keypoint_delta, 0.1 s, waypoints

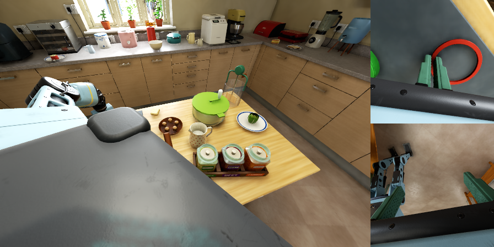R 503 268 -209, -15 97 -17, 74 0 -67, 110. L -504 592 580, -1 100 1, 66 -1 75, 7. Base. Head 42 46. Camera 619, 0 72 69, 100 0 0

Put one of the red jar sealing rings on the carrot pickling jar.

R499499498502501504502501504 L499494501498500493506500503 B500500500 E495500
